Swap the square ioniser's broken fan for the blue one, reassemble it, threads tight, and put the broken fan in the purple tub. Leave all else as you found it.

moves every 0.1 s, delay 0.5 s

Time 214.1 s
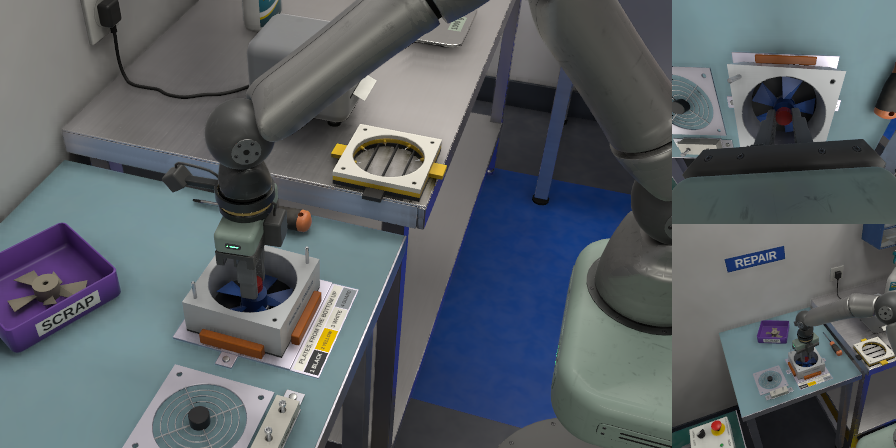C541 R477686438500600500541500591022e555583454

R500500500500557500500
R500500501500557500500
R500500500500557500500
R500501500500553500500
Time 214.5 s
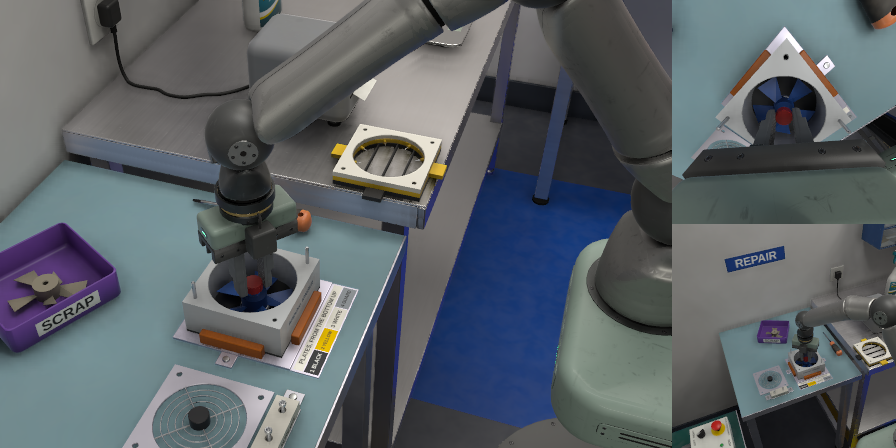C541 R477686438500600500595500532023e555583448

R500501500500534500500
R500500500500513500500
hold
hold
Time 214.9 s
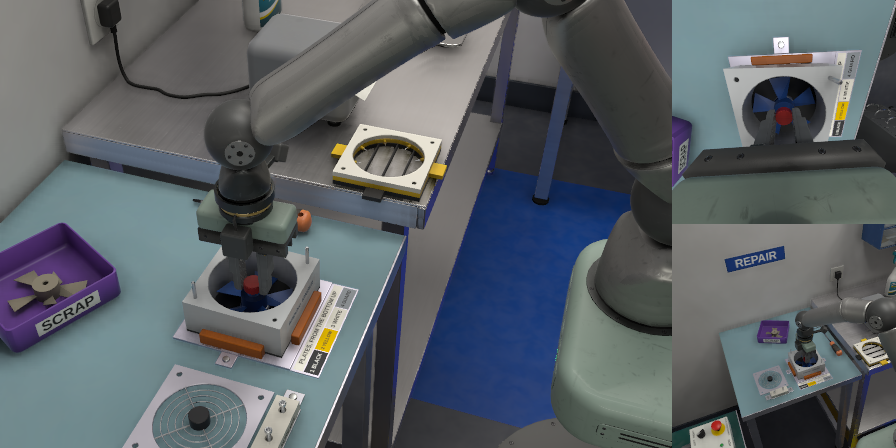C541 R477686438500600500592500461023e556583444

R500500500500502500513
hold
hold
hold
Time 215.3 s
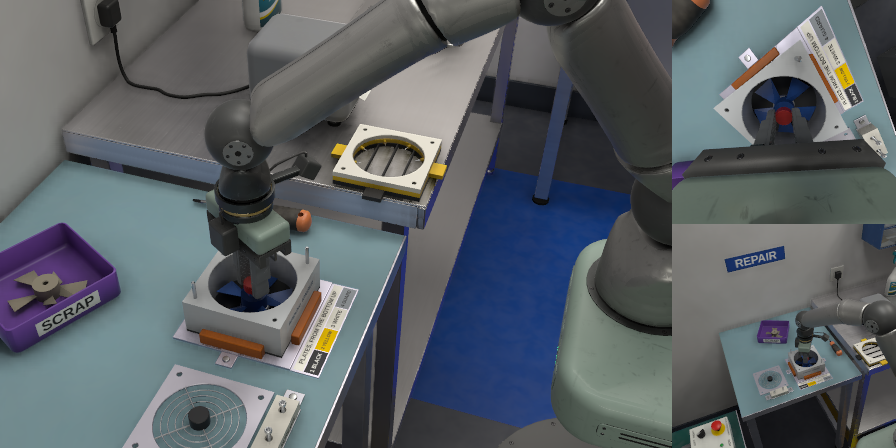C541 R477686438500600500563500422022e556583440

hold
hold
hold
hold
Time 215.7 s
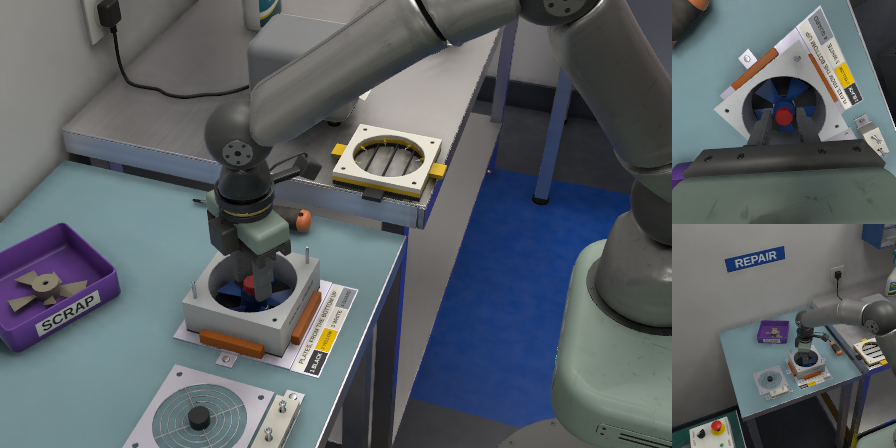C541 R477686438500600500562500422035e556583440

hold
R500488500
R501475502
R507468509500498500500
R513469518500495500500
R521480528500493500500
R526494535500491500483
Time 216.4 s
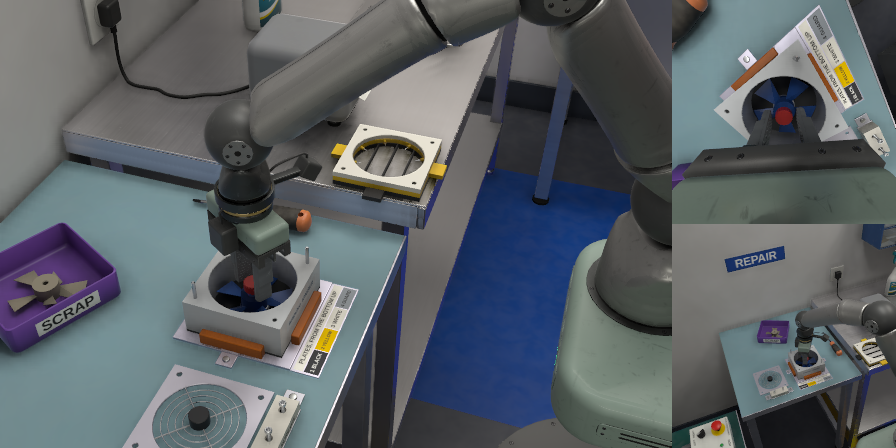C541 R477686438500600500562500421035e557582440

R529500539500490500500
R530500539500489500500
R529500538500489499500
R529500539500490499500
